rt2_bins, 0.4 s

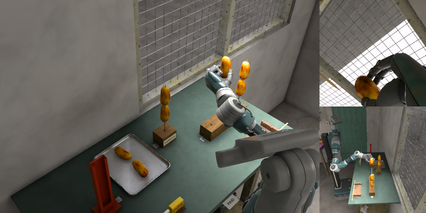R 452 -598 1185, 12 -98 14, 99 11 -9, 29, tips 15 23 124, 24 68 126, 6 67 125, -10 43 56, -22 42 51. Base. Camera 20 372 1930, 45 -59 -67, -80 -60 0

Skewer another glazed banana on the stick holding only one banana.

0 124 87 141 107 112 86 217 128 128 128 128 128 128 128 128 128 128 128 128 128 128 128 128 128 128
